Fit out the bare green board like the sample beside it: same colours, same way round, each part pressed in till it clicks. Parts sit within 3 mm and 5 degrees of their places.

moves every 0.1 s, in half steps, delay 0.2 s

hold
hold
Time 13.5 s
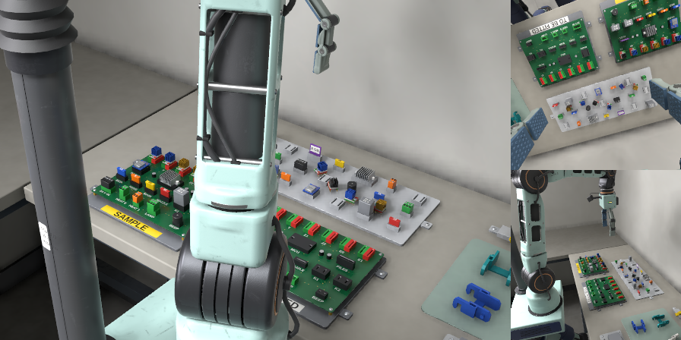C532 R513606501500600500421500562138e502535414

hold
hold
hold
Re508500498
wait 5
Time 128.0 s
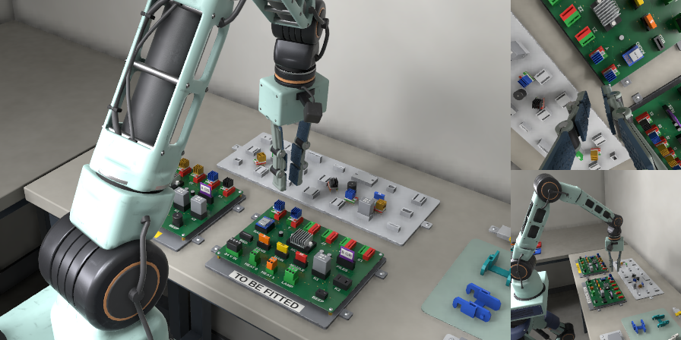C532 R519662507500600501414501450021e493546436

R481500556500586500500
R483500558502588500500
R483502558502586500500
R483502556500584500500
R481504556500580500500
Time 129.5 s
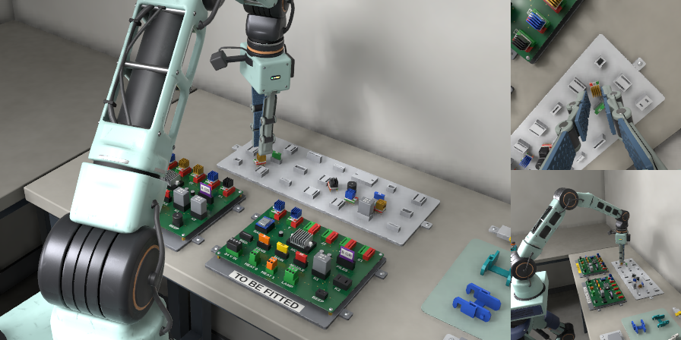C532 R509666540500600501461499592021e483561464

R498530500
R498528500
R500514500
R500506500
hold
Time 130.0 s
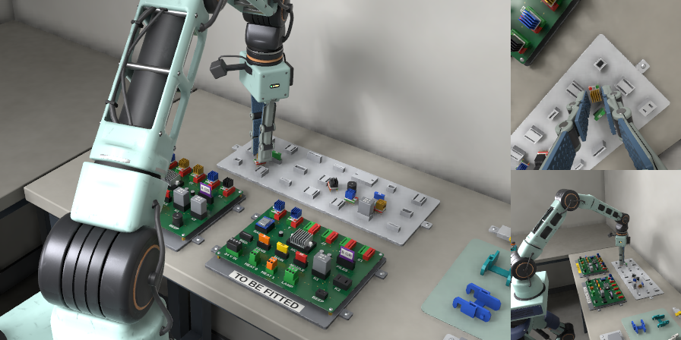C532 R509670540500600500461500592021e484563465

R500500500
hold
R500498500500502498486
hold
R500500500500500500500
hold
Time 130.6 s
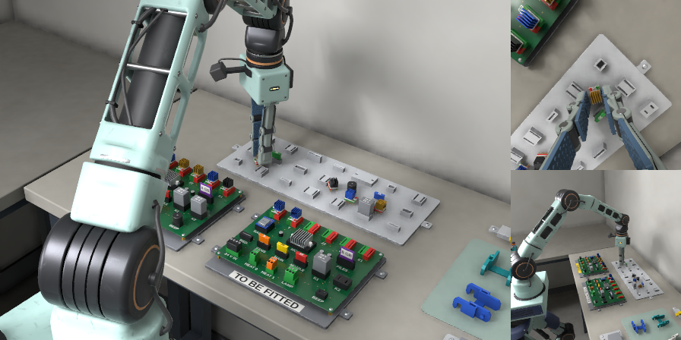C532 R509671540501600501462500592021e483563465

hold
hold
R500498500
R500488500
R502474496
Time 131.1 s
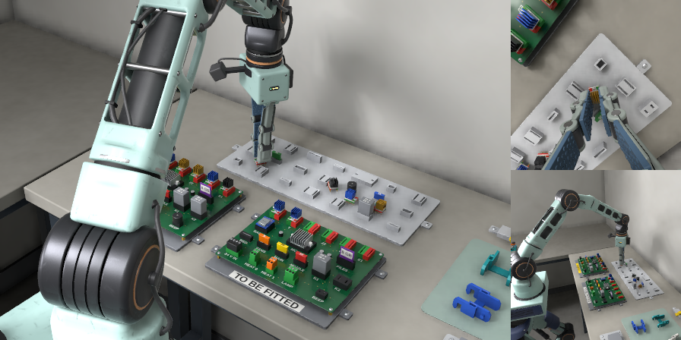C532 R509671540501600501462500592012e483563465

R508464482500494500500
R516460464500488500500
R525462442500482500500
R533470422498480500500
R537482407498478502500
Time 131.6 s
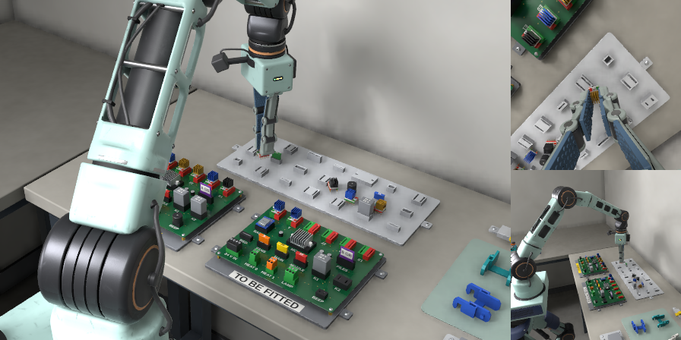C532 R510664536501600501457499591012e483558460

R541490403498476502500
R543496401498474500500
R541500401498474500500
R539504405498474500500
R537506415498476500500
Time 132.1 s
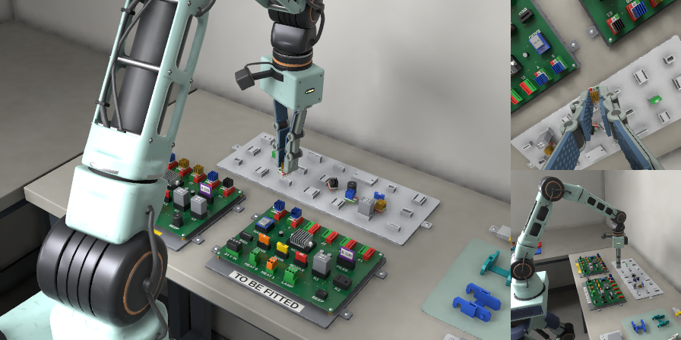C532 R520660512501600501439499579012e486547443

R531512430498476500500
R521518446498478500500
R514520466498482500500
R508518480500486498500
R504514492500492498500
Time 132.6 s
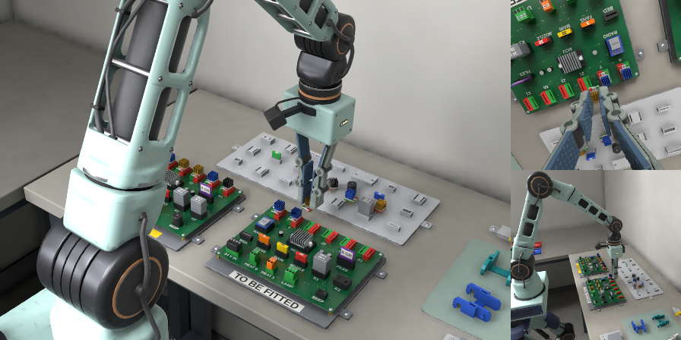C532 R529662492500600501424499565012e487542432

R502508498
hold
R500502500
hold
hold
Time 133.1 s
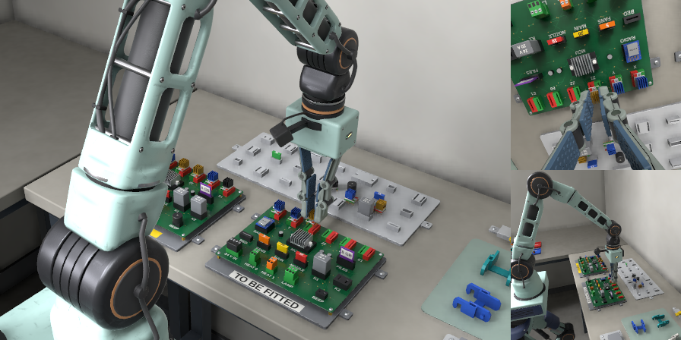C532 R530665488501600501418500558012e488543432

R500504500500498500500
R500508502
R500510502500498500500
R500508500
R498506496
R498506496
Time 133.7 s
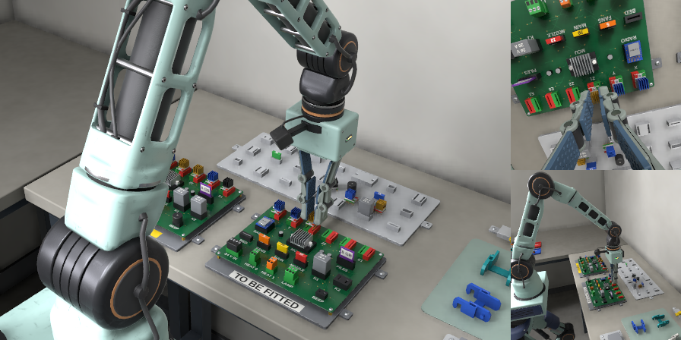C532 R530667488501600501418500557012e488543433

R500510498
R500516500
R500524502
R500528500
R500516500
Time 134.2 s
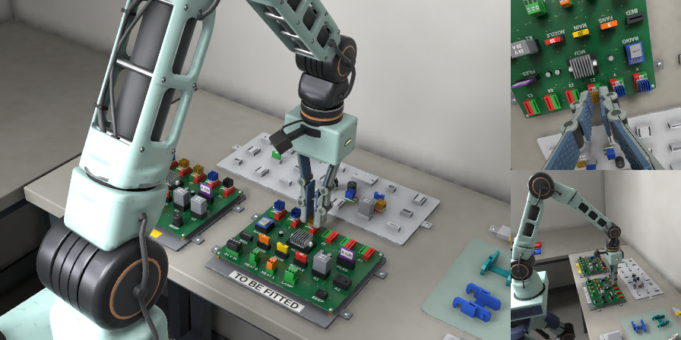C532 R530668488501600501417500556012e489543433

R500502500
R500500500
R500498500
hold
hold
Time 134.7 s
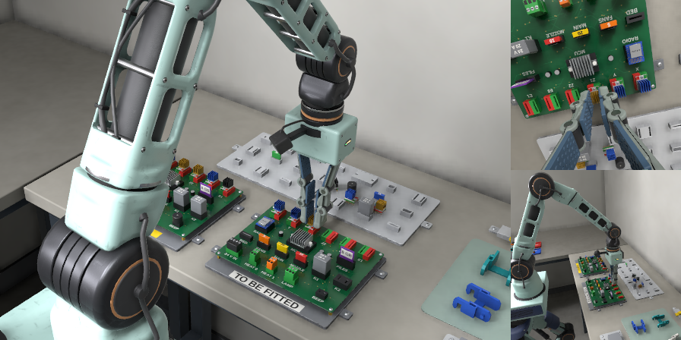C532 R530668488501600501418500557012e489543433

R500498500500500502510
hold
hold
hold
R504492502
R510476506
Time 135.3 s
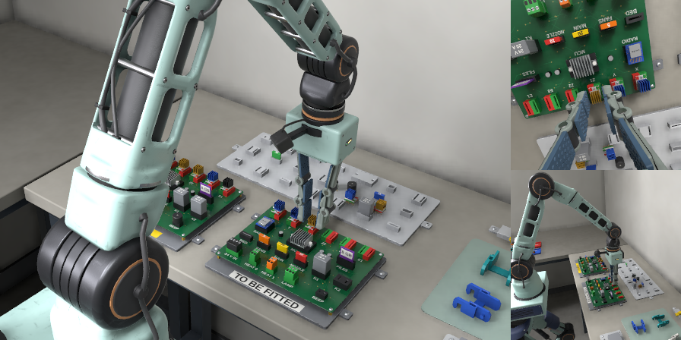C532 R530668488500600501418500557022e489543433

R526470514
R546478525
R560490533
R562498535
R562500535500500498500
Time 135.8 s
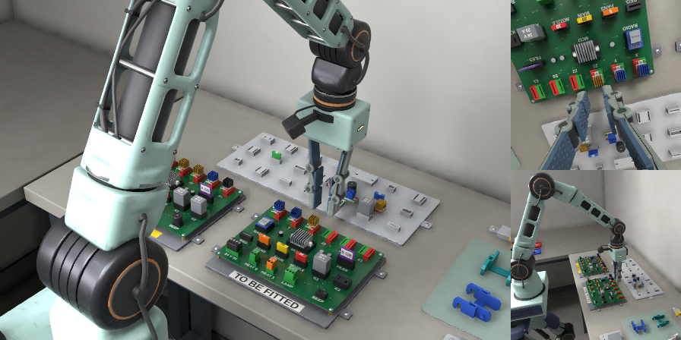C532 R536663491500600501418500557022e491544434

R564502535
R562504533
R556508529
R544510525
R530514518
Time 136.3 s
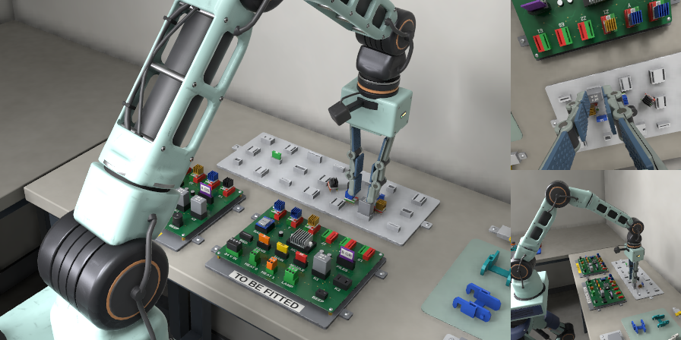C532 R552663500500600500417500556022e501553442

R516512510
R506508504
R502506500
R500504500
hold
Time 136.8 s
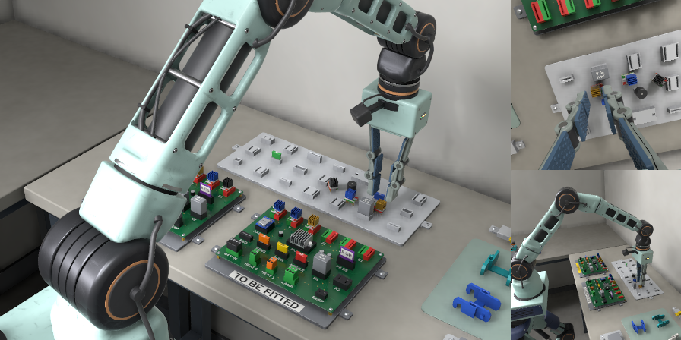C532 R561666505501600501417500557022e506558446

hold
R500514500
R500528500500502500500
R500528500
R500516502
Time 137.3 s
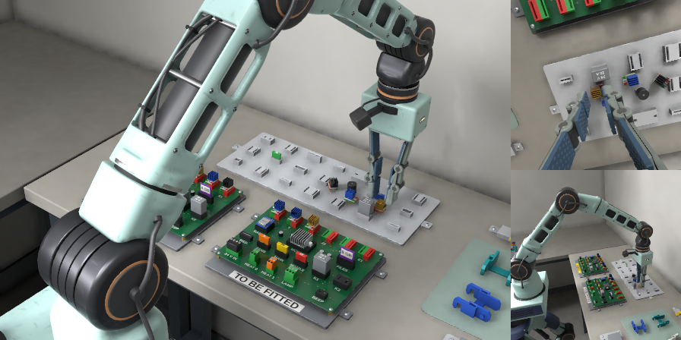C532 R561668505501600501418500557022e507558447

R500506500
R500502500
hold
hold
R500500500500500500485
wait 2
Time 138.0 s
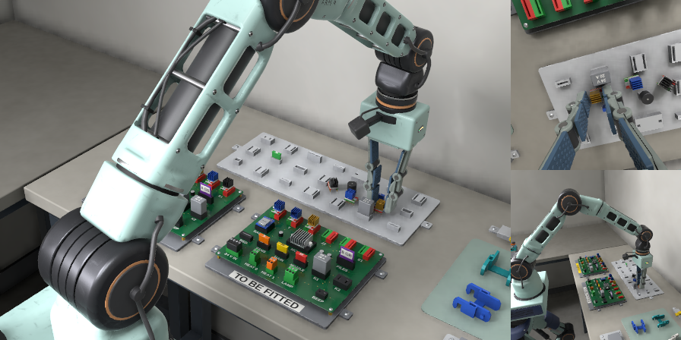C532 R561671505501600501418500557022e508560448

hold
hold
hold
R500494500
R500482500
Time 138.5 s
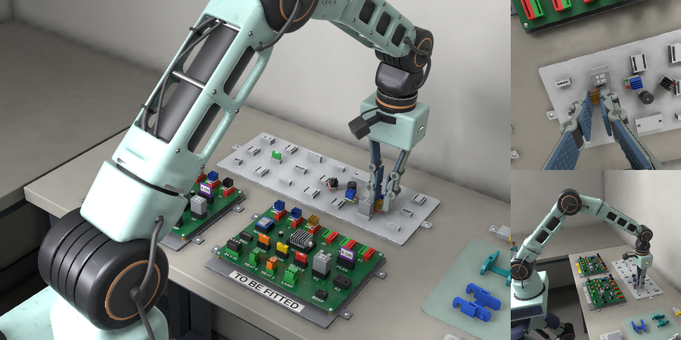C532 R561671505501600501418500557013e507560448

R498466498500488500500
R494452494500468500500
R484450484500450500500
R472460474500438500500
R466470466500426500500
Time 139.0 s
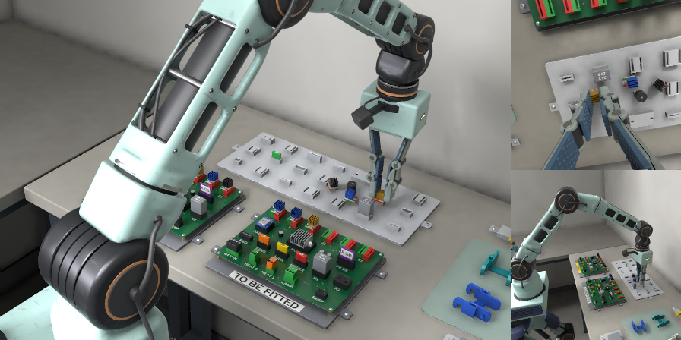C532 R560664504501600501412501547013e506557445

R461482463498420502500
R457492461498418502500
R455496461498416500500
R455500459500418500500
R457506461500424502500
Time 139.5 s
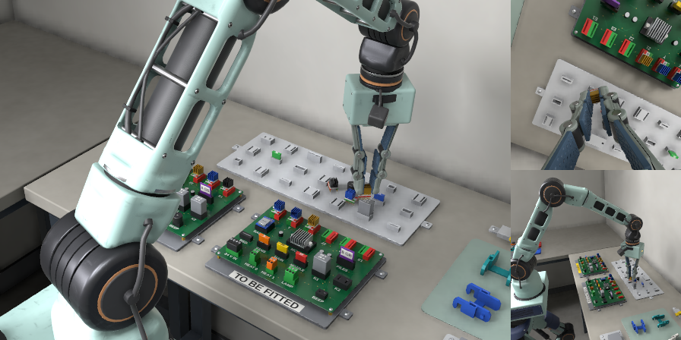C532 R552658496501600501401501488013e501548433

R459514463498432502500
R462522467498442500500
R472528474500460500500
R486528486500482500500
R496522496
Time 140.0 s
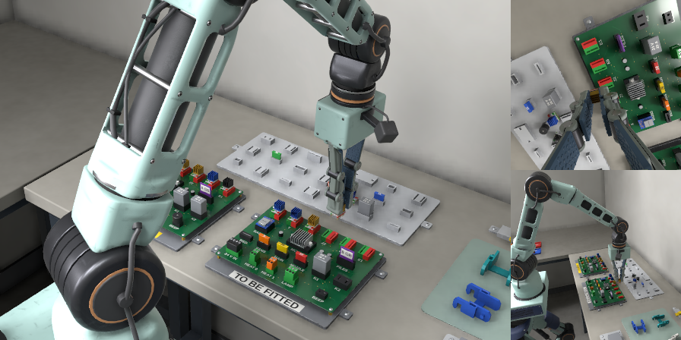C532 R539660485500600501436501423013e496543425

R500512500
R502506500
hold
hold
hold
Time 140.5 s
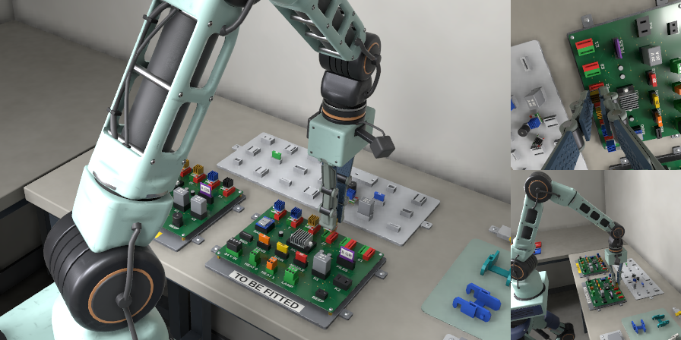C532 R537665483500600501443501418013e497543425

R500504500500500502500
R500508500
R500512500
R498512500
R500514502
R500518500
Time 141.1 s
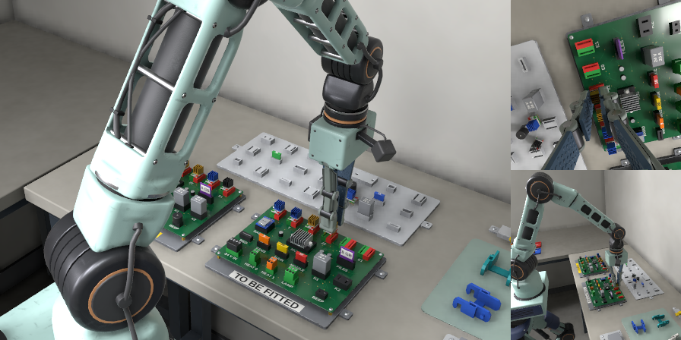C532 R537667483499600501442500418013e498544425

R500522500
R500526500
R500514500
R500500500
R500496500
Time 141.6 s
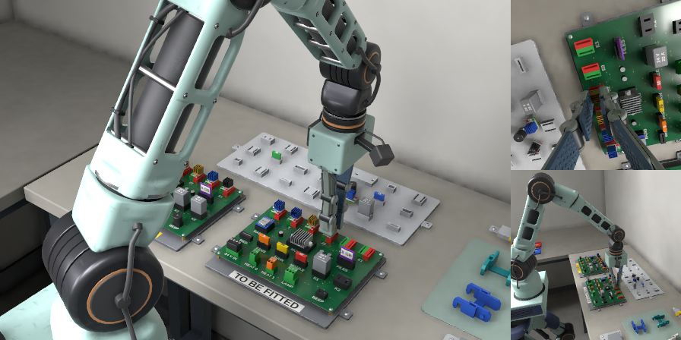C532 R537668483500600501442501418013e499545426

hold
hold
R500500500
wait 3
R500500500500500500510
R500500500500500500508
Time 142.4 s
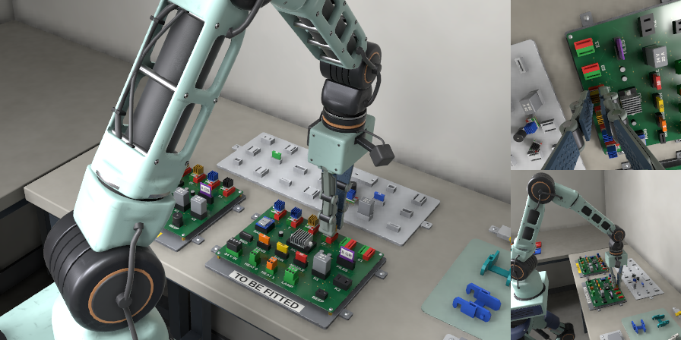C532 R537668483500600501442501418013e498544426

hold
hold
R502492502
R506474508
R516466520
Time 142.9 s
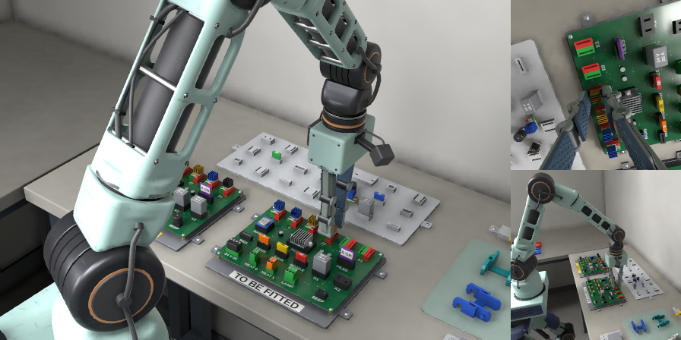C532 R537668483500600501442501418021e498544426

R533474540
R547488555
R551498561
R551502561
R551502561
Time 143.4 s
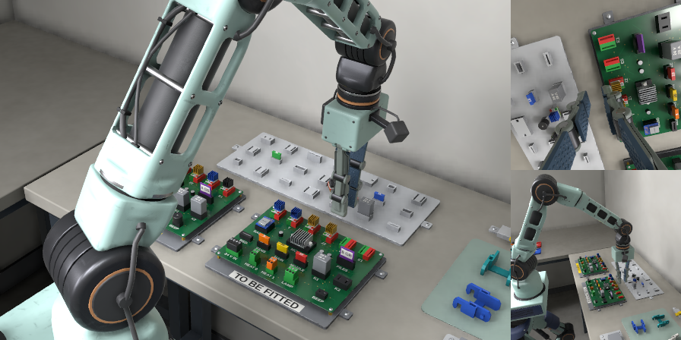C532 R543662489500600501442501418021e502547429

R549506557
R545510551
R535514542
R522516528500500498500
R512514514
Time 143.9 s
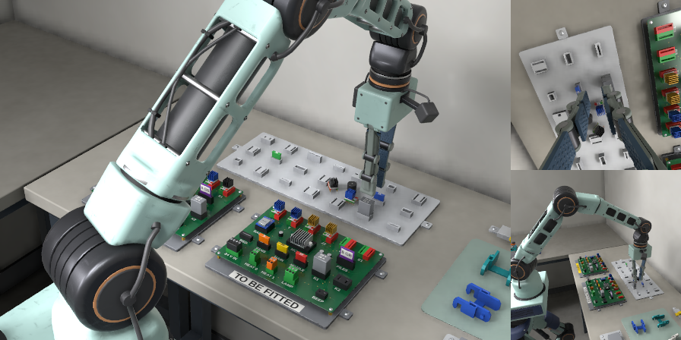C532 R557663507499600500442500418021e513558440

R504510506
R502506502502500498500
hold
hold
hold
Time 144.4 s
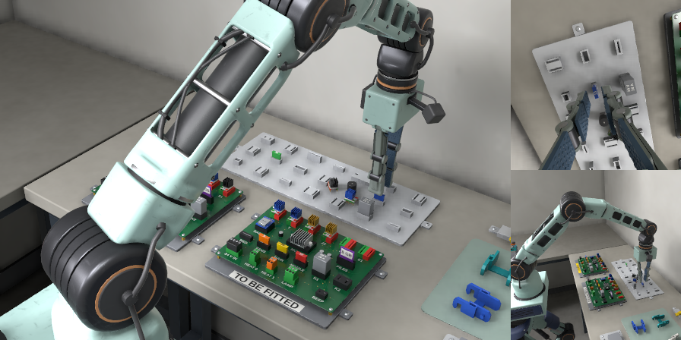C532 R561666511500600500442500418021e515563444

R500516500500500500493
R498532500
R498530500
R500518500
hold
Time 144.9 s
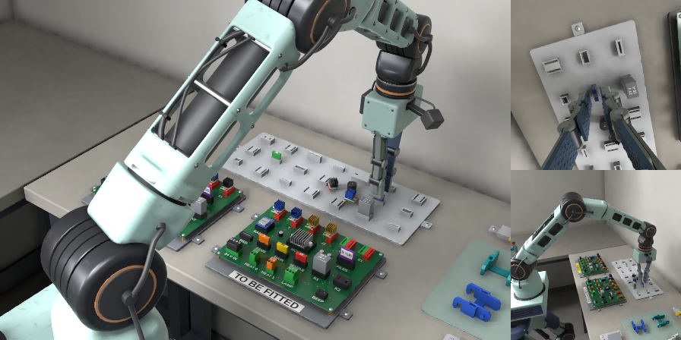C532 R561669511500600501442501418017e516564444

hold
hold
R500500500500500500486
R500500500
hold
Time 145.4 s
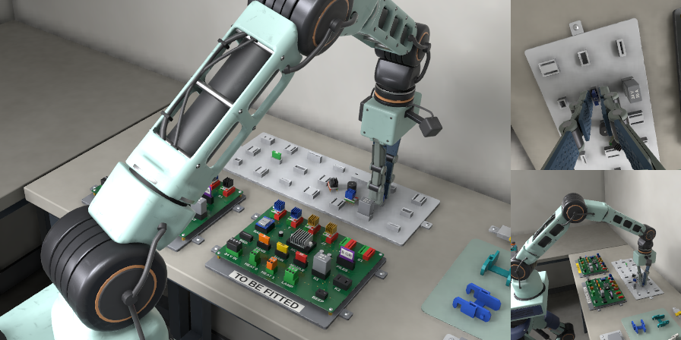C532 R561672511500600501442501418014e516564445

hold
hold
hold
R500498500
R500488500
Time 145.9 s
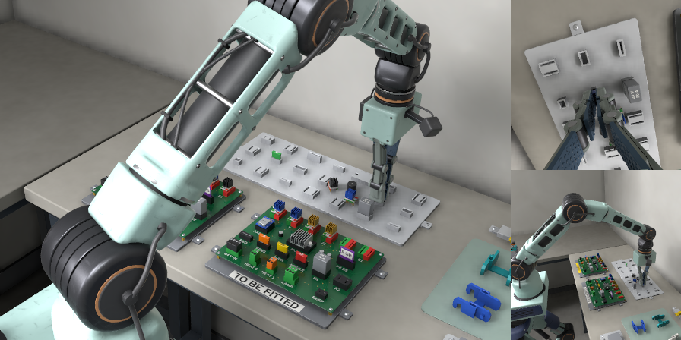C532 R561672511500600501442501418004e516564445

R498474500
R488462494
R472456484
R448462473498500502500
R425474461
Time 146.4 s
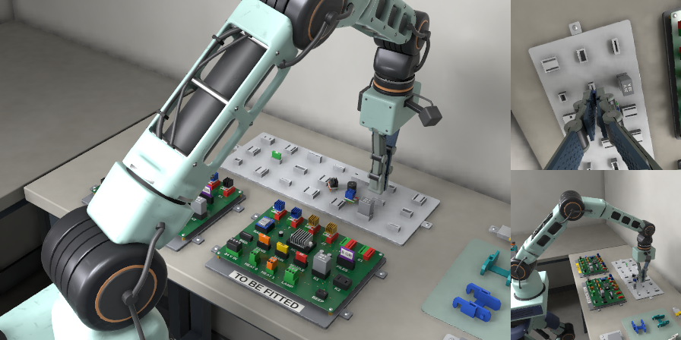C532 R559666510501600501442501418004e515562443

R413486455496500502500
R411492453
R411498455
R409498453498500504500
R409500453496500504500
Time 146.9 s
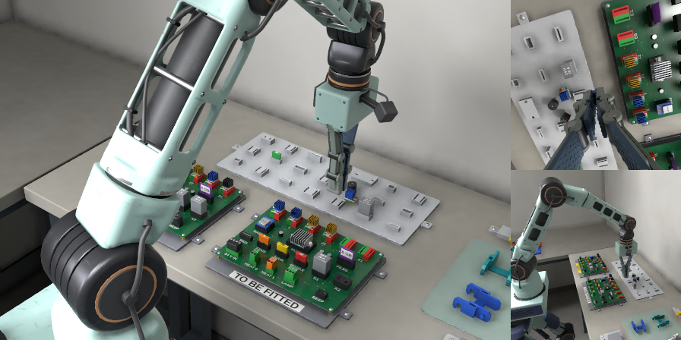C532 R538661499500600499442499418004e502549434

R411500453
R415504457496500502500
R419506457
R432512465498500504500
R446518473498500504500
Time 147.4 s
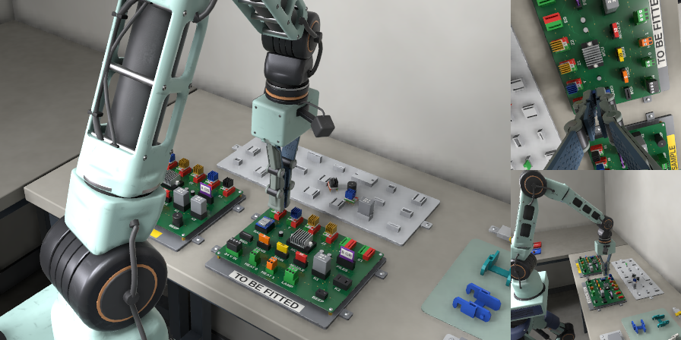C532 R514661487499600497442497418004e487540425

R466520482
R482518490498500502500
R492514496
R498510500
hold
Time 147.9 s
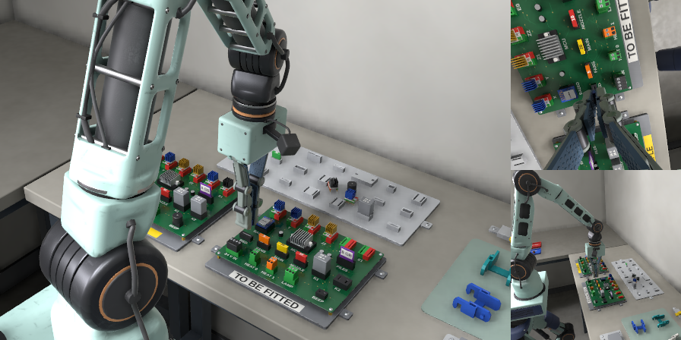C532 R503666481497600496442495418004e482538422

hold
hold
R502504500
R502510498500500498500
R500512498
R498512500
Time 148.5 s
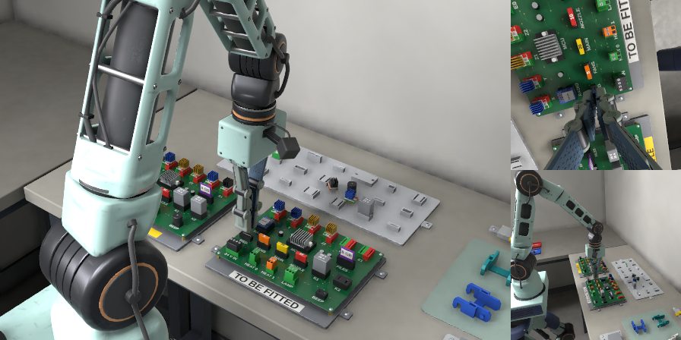C532 R503667481497600496442495418004e483539423

R500516500
R500522498
R498530498
R498532498
R498514498
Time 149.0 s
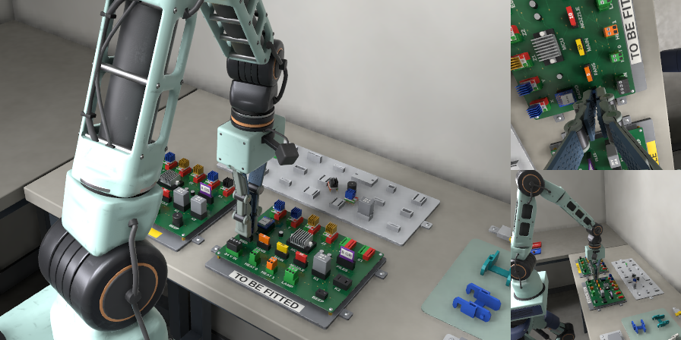C532 R503669481498600496442496418004e484539424

R500500498
R500498498
hold
hold
R500500500500500500500
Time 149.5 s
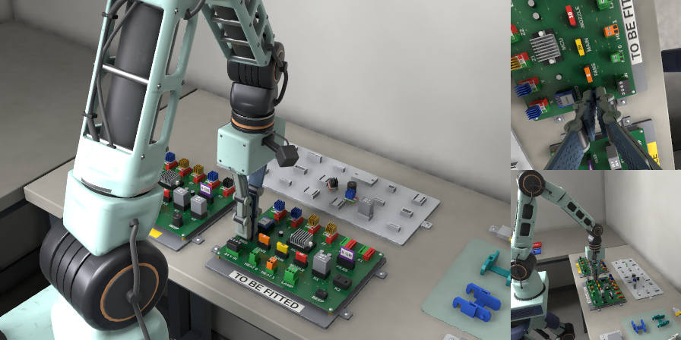C532 R503670481498600496442495418004e484539424

hold
hold
hold
R500500500500500500518
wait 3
R500492500
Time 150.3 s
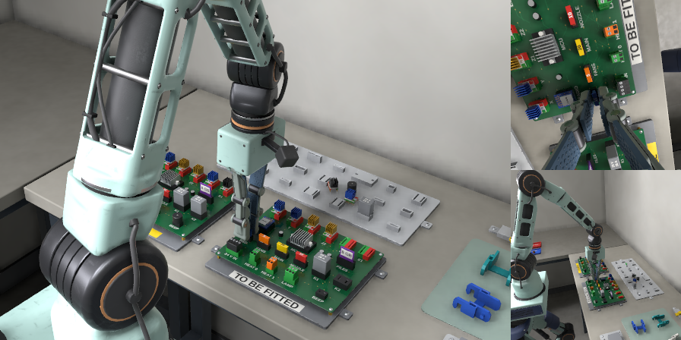C532 R503670481498600496442496418017e484539424

R502472500
R516458506
R542462515
R564476525
R574490529500500500500
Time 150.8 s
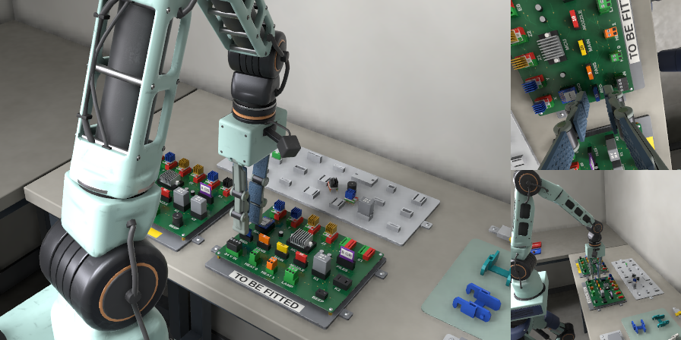C532 R503666481498600496442496418024e482538422

R576496531
R574500531502500498500
R576502531504500498500
R576502529504500498500
R576500529
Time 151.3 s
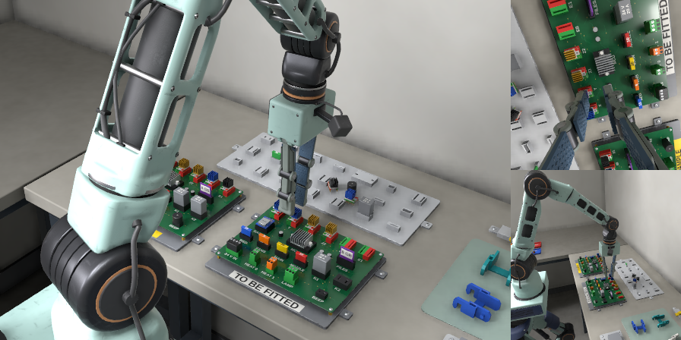C532 R524661489498600497442496418024e492542427

R574500529502500496500
R570500529504500496500
R564502525
R552504521
R536506516502500498500
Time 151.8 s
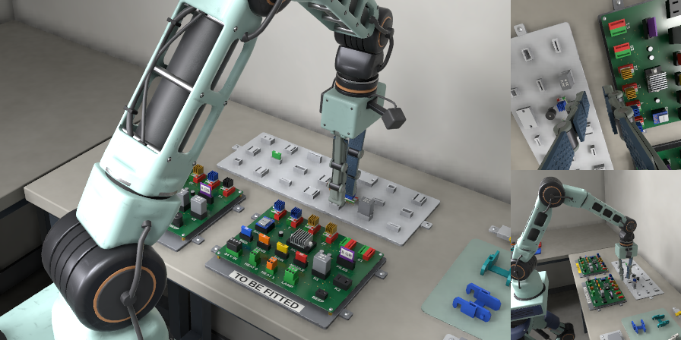C532 R542661496499600499443498418024e503549433

R522506510
R512504504
R506504502
hold
hold
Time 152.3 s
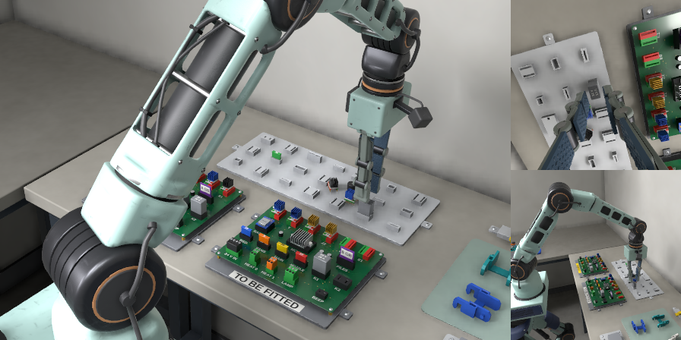C532 R553663501500600500442500418024e509554436

hold
R498518502
R498534502
R500532500
R500516500
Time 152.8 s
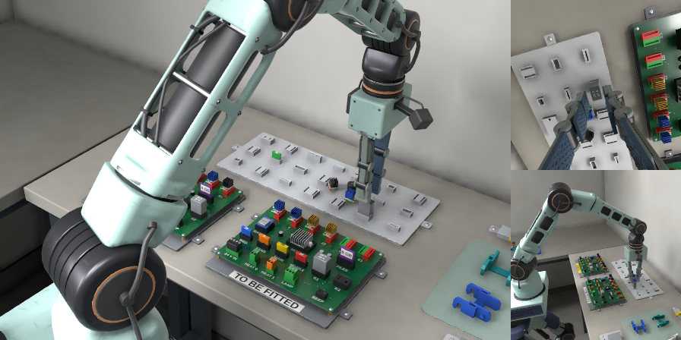C532 R554664501500600500442500418024e509554437

R500506500
hold
hold
hold
R498500500502500500484
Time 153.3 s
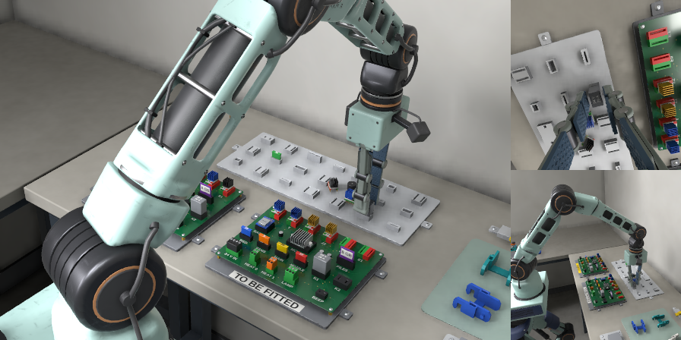C532 R554669501500600500442500418024e511556438

hold
hold
hold
hold
hold
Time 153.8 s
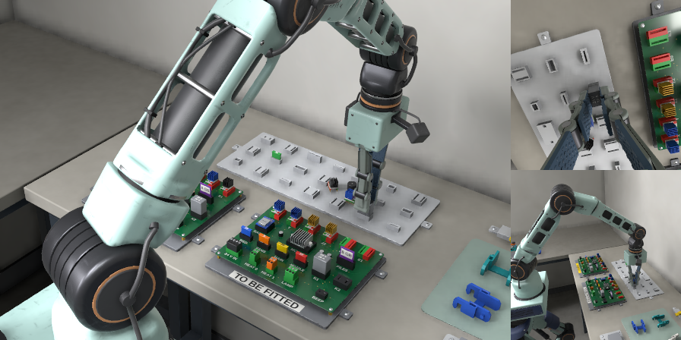C532 R553669501500600501442501418015e510555438

R500494500
R500482500
R500466496
R498450488
R492448468
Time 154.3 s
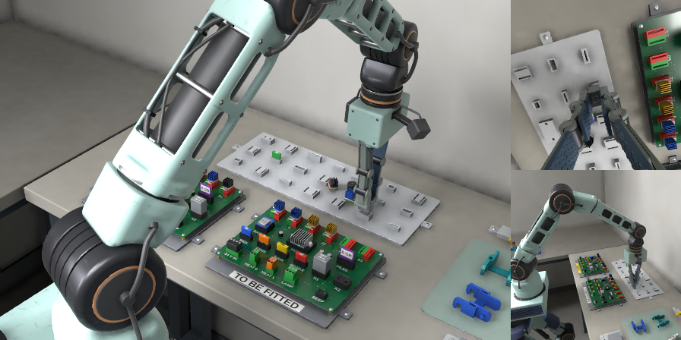C532 R553666501500600501442501418014e510555437

R481458440
R475470420
R475484412
R475494410
R473498410
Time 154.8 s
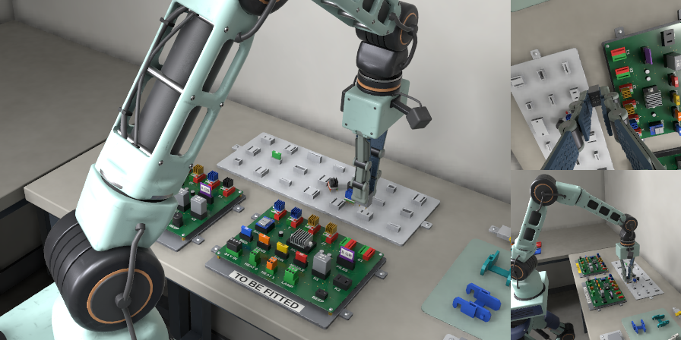C532 R549655487501600502442502418014e501546427

R473502412
R475508412
R477514420
R481522438
R487526460
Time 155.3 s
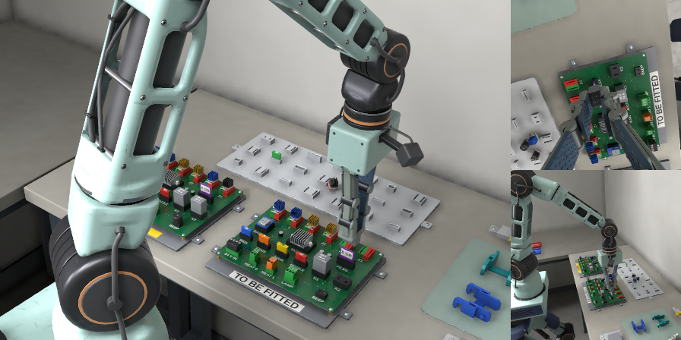C532 R542656465501600502442502418014e488538414

R496526480
R500520494498500500500
R500514500
R500506502
R500502500
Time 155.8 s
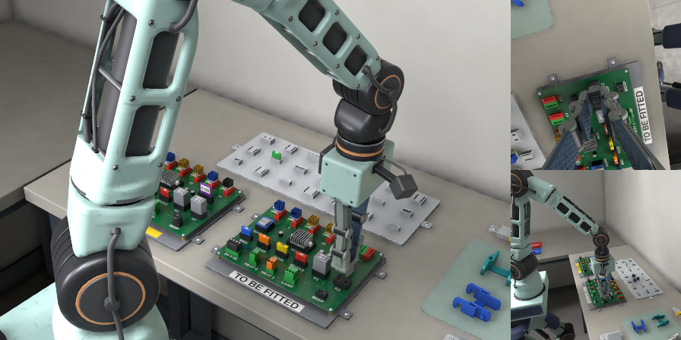C532 R540663455500600501442500418014e486537412

hold
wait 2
R500504502
R500508502498498498500
R500510500
R500510500500500500500
